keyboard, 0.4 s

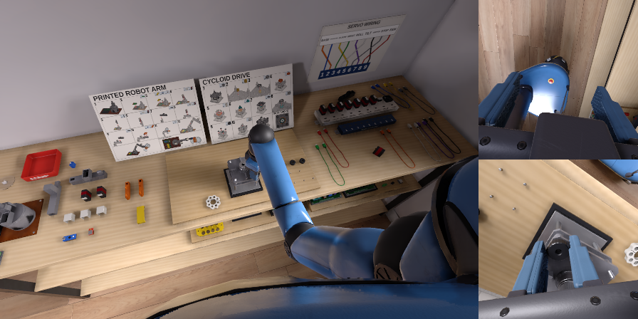R 66 777 446, 0 100 0, -56 0 -83, 30. L -548 745 -140, -1 100 0, -18 0 98, 94. Base. Head -15 57. Camera 1758, 0 84 55, 100 0 0

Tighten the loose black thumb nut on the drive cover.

R> q51
